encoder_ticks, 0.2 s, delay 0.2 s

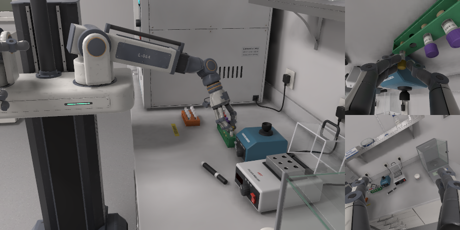R joints -1 100 138 80 -92 33, 594 82 466, -3 98 -18, 92 -5 -39, 126, tips 0 -75 146, 12 74 147, -12 74 147. L joints 104 73 27 33 -63 -167, 50 667 80, 42 33 -85, -63 78 -1, 11, tips 0 15 146, 12 -10 147, -12 -17 147. Torso joints 665. Camera 1181 276 612, -91 13 -38, 14 99 0
2035,3184,138,2958,999,2422,126,0,-75,146,12,74,147,-12,74,147,3229,2884,27,2422,1328,146,11,0,15,146,12,-10,147,-12,-17,147,665

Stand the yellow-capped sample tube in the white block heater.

2035,3184,138,2958,999,2422,126,0,-75,146,12,74,147,-12,74,147,3229,2884,27,2422,1328,146,0,0,10,144,12,-8,146,-12,-13,146,665
